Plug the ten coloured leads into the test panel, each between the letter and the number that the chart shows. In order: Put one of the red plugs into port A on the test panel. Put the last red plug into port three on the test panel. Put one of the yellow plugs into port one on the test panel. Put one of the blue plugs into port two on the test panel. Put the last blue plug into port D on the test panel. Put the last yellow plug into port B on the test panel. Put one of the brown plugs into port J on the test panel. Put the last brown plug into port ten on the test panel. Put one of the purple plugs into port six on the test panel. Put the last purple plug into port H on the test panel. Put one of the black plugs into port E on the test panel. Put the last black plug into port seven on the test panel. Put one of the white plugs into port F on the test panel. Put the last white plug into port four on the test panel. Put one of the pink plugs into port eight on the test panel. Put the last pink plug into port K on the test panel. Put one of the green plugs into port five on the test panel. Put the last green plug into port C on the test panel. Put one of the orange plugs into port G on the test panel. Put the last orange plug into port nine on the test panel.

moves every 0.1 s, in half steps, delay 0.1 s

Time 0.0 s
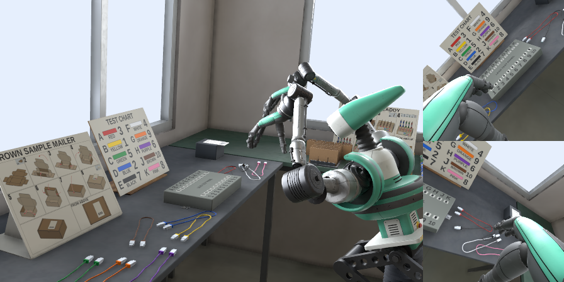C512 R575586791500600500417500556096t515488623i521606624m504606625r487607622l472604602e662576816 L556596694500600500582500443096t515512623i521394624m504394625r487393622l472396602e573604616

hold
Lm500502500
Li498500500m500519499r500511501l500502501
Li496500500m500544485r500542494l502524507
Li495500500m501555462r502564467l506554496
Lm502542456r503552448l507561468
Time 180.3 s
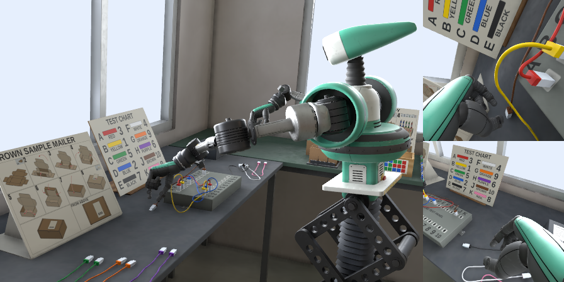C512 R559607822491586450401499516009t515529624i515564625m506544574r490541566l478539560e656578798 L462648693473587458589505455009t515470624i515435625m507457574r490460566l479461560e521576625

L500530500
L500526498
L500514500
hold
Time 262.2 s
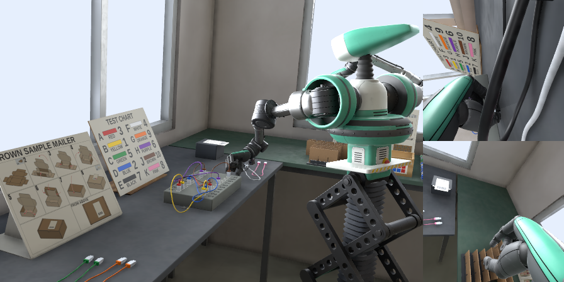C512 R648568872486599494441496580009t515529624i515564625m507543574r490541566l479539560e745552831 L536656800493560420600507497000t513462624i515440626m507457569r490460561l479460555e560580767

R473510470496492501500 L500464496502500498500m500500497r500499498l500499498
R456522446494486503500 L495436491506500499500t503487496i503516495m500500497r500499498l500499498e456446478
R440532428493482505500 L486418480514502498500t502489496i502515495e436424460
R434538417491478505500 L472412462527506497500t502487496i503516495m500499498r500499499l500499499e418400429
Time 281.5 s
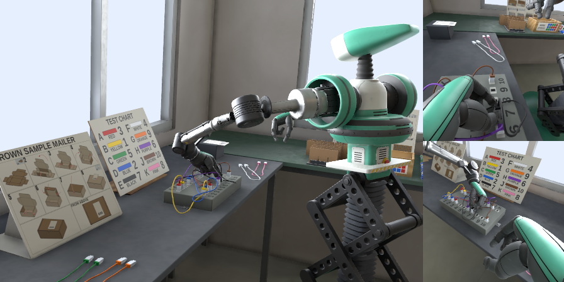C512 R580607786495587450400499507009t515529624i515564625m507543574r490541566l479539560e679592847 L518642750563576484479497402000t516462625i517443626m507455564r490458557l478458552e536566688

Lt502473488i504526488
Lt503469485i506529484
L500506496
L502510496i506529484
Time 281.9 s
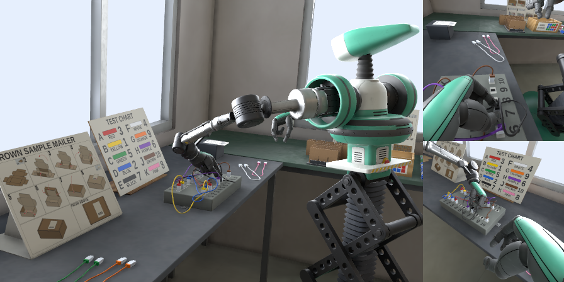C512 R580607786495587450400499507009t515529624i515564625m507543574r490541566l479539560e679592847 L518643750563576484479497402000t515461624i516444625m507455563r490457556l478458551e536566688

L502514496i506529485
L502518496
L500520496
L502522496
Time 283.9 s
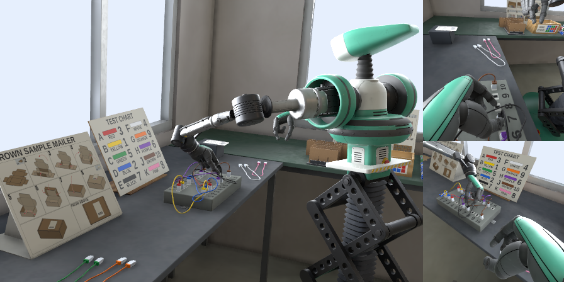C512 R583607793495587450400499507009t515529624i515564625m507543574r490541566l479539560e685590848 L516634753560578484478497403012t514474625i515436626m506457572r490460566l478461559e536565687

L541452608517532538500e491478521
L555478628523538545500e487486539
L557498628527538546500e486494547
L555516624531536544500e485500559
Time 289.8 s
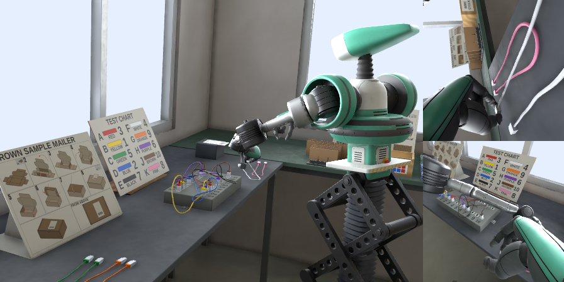C512 R583607793495586450400499507009t515529624i515564625m507543574r490541566l479539560e685590848 L555652855482560578404506474002t514466625i516442626m507456566r490460559l479460553e545594735

Lr499499499
Le504510497
Le513524494
Le521536493
L500498500e525538493
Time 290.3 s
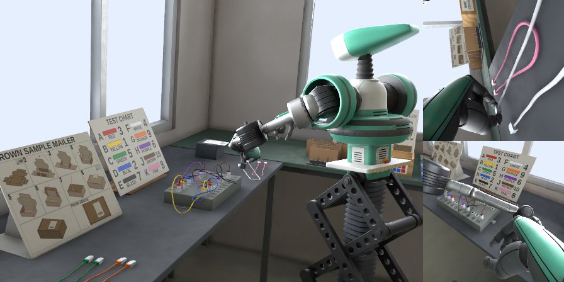C512 R583607793495586450400499507009t515529624i515564625m507543574r490541566l479539560e685590848 L555652855482560578404506474002t514466625i516442626m507456565r490459558l479459553e546596734

Le529540496
Le531540496
Lt500493498r500499500e534540498
Le538538503
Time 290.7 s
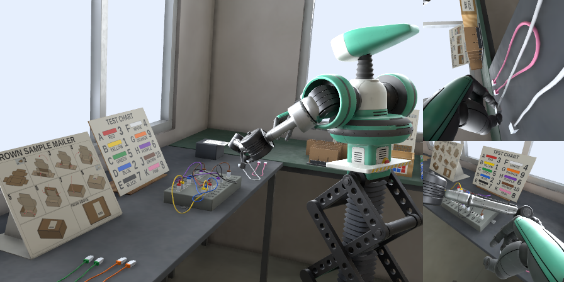C512 R583607793495587450400499507009t515529624i515564625m507543574r490541566l479539560e685590848 L555652855483560578404506474002t514466625i516442626m507456565r490459558l479459553e552604733

L500496500e540534503
L498480498500498500500e520520498
L497462492498494500500
L483460472489480495500
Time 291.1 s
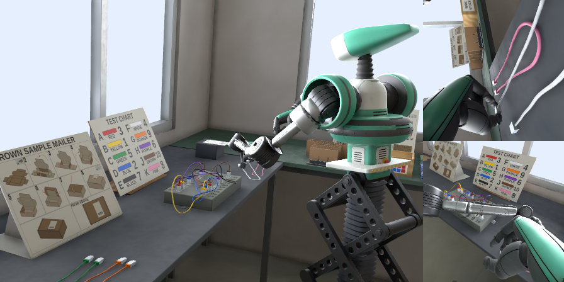C512 R583607793495586450400499507009t515529624i515564625m507543574r490541566l479539560e685590848 L555650855483560578404506473002t513466625i516442626m507456565r490458558l479459553e558611733

L468468448477462487500
L458478430472448482500
L455480424470442480500t501492498
L452480419469440476500t501490497i501509497m500500499r500500499l500499499
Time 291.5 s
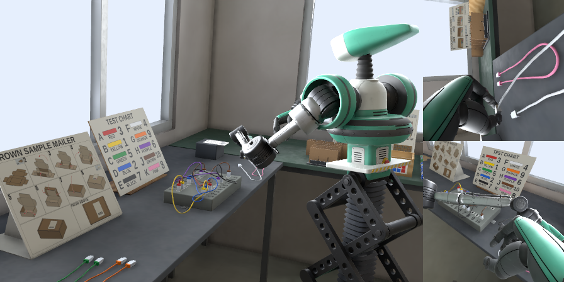C512 R583607793495586450400499507009t515529624i515564625m507543574r490541566l479539560e685591848 L549644845471571564413508451002t513466624i516442626m507456565r490458558l479459553e552608723

L448478419471440472500t502489496i502511496r500499498e485488446
L446476419473440470500t502488496i502512496m500500498
L446476419478438469500t502487496i503514495l500500499
L444472418480438465500t502485495i503515494
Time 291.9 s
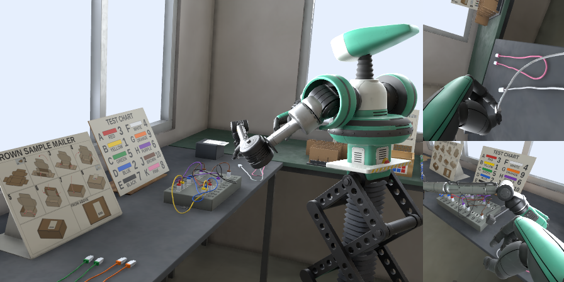C512 R583607793495586450400499507009t515529624i515564625m507543574r490541566l479539560e685591848 L538640828465587535442509419001t513465624i516442626m507455564r490457557l478458552e548605710

L444472418482440464500r500500499
L444470418487440462500m500499499
L444470416491440461500i501514495
L442470414497440459500
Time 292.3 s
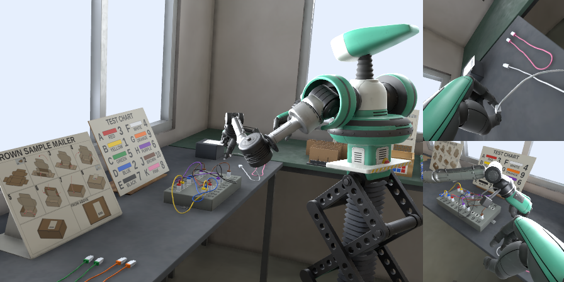C512 R583607793495586450400499507009t515529624i515564625m507543574r490541566l479539560e685591848 L527635810478597512483508402001t513465624i517443625m507455563r490457556l478459551e546601700

L442470414501440460500
L442472412505440460500
L442472412509440461500e515468429
L442478412513442463500e525476431
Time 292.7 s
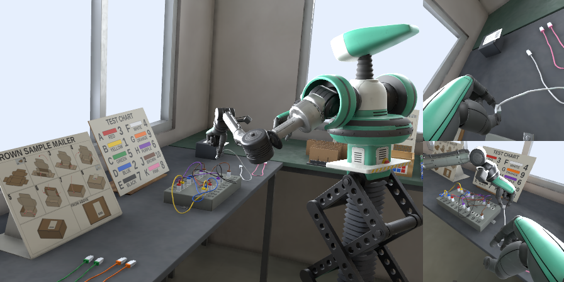C512 R583607793495586450400499507009t515529624i515564625m507543574r490541566l479539560e685591848 L516629792502600509527508404001t513465624i516442626m507455562r490457556l478459551e547594686

L444484412515442464500e534490436
L446494413520442466500e549514444
L444502412524442469500
L445510408528440471500t504486496
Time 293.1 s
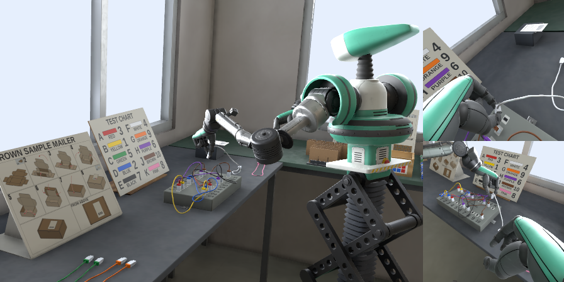C512 R583607793495586450400499507009t515529624i515564625m507543574r490541566l479539560e685591848 L505625774520595525565506425001t513465624i516442626m507455562r490457556l478459551e554592672

L445518408528440473500
L452526415525446477500
L459532428523456481500
L473540456514472488500
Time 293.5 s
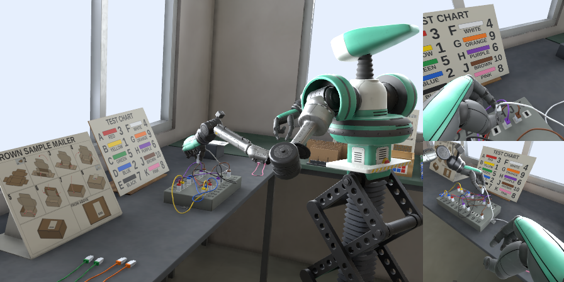C512 R583607793495586450400499507009t515529624i515564625m507543574r490541566l479539560e685591848 L495627757521583551591503458002t513465624i516442626m507455562r490457556l478459551e569602667

L488542482507488495500
L498530498t503488496i502512496
Lt502492498i501508498
L502502500t502494498i501507498m500501501
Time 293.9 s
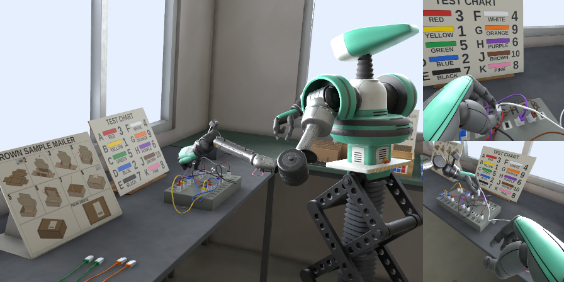C512 R583607793495587450400499507009t515529624i515564625m507543574r490541566l479539560e685591848 L492635751518578559595500470002t514465624i516442626m507455562r490457556l478459551e575606667

Lm500501502r500500501l501500501
hold
hold
hold
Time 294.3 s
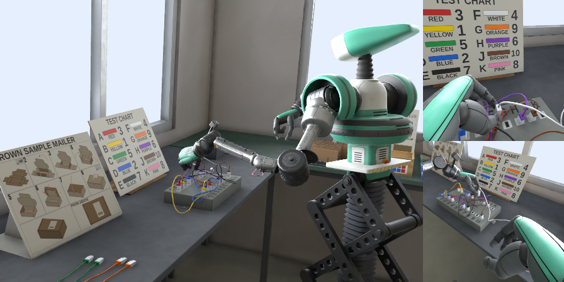C512 R583607793495587450400499507009t515529624i515564625m507543574r490541566l479539560e685591848 L492635751518579559595501470002t514466624i516442626m507456564r490457557l478459552e575606667

hold
hold
hold
hold
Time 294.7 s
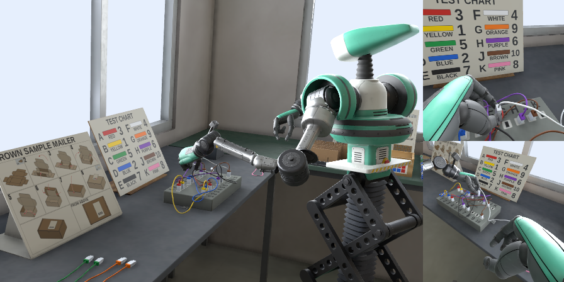C512 R583607793495587450400499507009t515529624i515564625m507543574r490541566l479539560e685591848 L492635751518579559595501470002t514466624i516442626m507456564r490457557l478459552e575606667

hold
hold
hold
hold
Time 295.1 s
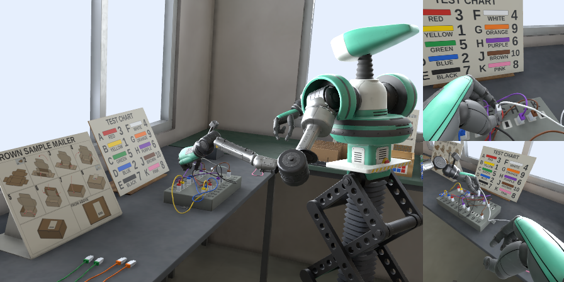C512 R583607793495587450400499507009t515529624i515564625m507543574r490541566l479539560e685591848 L492635751518579559595501470002t514466624i516442626m507456564r490457557l478459552e575606667

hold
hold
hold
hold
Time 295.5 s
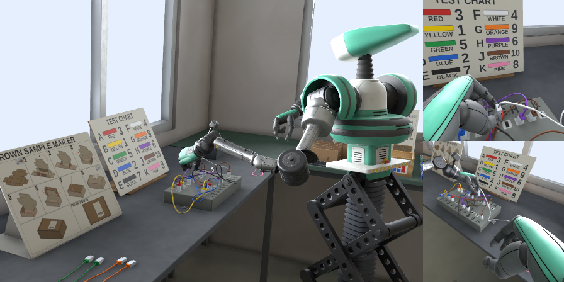C512 R583607793495587450400499507009t515529624i515564625m507543574r490541566l479539560e685591848 L492635751518579559595501470002t514466624i516442626m507456564r490457557l478459552e575606667

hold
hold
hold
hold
